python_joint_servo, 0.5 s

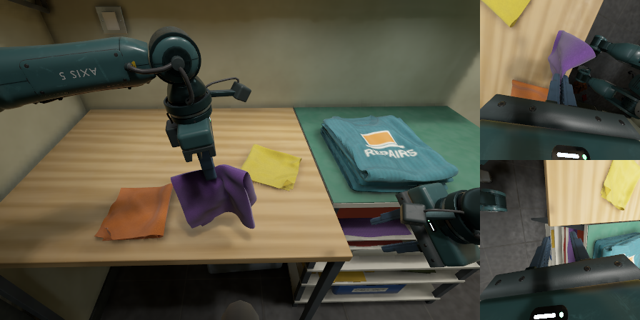R joints 68 89 -77 140 -106 58 -52, 359 -267 915, 39 25 -89, 87 21 44, 38. L joints 101 29 -92 101 -77 84 -9, 439 57 998, 0 -14 -99, -99 -17 2, 4. Torso joints 360. Base. Head 0 40. Camera 114 0 1297, 77 0 -64, 0 -100 0
right.servo_j([1.192, 1.555, -1.345, 2.438, -1.858, 1.019, -0.903])
right.gripper.move(0.038)
left.servo_j([1.770, 0.514, -1.599, 1.759, -1.344, 1.472, -0.156])
left.gripper.move(0.004)
torso.move(0.360)
base.move(0.000, 0.000, 0.000)
head.move(0.001, 0.698)

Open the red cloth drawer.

left.servo_j([1.770, 0.514, -1.599, 1.759, -1.343, 1.472, -0.155])
left.gripper.move(0.002)
head.move(0.000, 0.696)
